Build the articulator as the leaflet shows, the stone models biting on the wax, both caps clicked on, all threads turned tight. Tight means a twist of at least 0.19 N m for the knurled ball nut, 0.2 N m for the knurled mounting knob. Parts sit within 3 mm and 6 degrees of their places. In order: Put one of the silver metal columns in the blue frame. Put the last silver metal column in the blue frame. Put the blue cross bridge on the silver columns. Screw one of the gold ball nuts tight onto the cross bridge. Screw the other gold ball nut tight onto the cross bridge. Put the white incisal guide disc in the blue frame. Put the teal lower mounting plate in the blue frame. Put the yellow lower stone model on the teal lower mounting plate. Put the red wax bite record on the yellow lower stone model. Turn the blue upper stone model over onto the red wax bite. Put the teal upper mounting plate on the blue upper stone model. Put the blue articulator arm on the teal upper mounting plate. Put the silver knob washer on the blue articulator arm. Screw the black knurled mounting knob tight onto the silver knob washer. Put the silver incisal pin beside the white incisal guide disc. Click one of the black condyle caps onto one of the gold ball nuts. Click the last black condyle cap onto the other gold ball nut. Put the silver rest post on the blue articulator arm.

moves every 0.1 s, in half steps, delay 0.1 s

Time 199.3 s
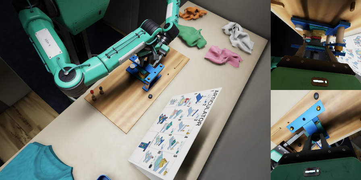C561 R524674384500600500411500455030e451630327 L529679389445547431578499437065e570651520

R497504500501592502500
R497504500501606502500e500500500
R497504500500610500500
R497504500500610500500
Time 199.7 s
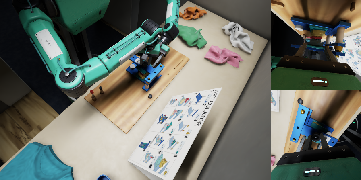C561 R524674384500600500401500517030e451631327 L529679389445547431578499437065e570651520

R497504500501608502500
R496504498503610500500
R494504499502610499500
R496504501500610500500e500502500
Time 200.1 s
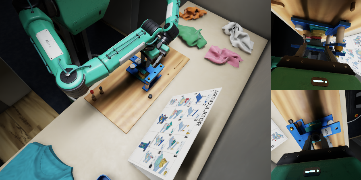C561 R524674384500600500444500583030e451633328 L529679389445547431578499437065e570651520

R496504501501610502500
R496504501501612502500
R496504501503610500500
R496504501503608500500
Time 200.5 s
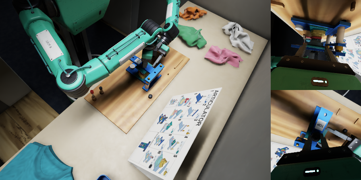C561 R524674383500600499512501599030e451634328 L529679389444547431577499437065e570651520

R496504501502608499500
R497504503502610499500e501504502
R497504503502610499500
R497504503502610499500e501502502
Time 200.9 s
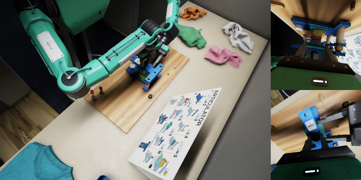C561 R524674383500600499585501552030e451636328 L529679389444547431577498437065e570651520

R497504503502608499500e496484495
R497504503502608499500e496482495
R498504504502604499500
R500504503502566499500
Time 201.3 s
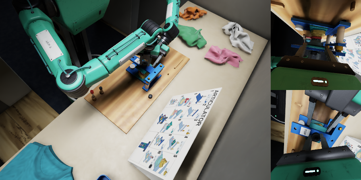C561 R524674383499600500597501474030e451634328 L529679389444547431577499437065e570650520

hold
R498502501499504498500
hold
hold
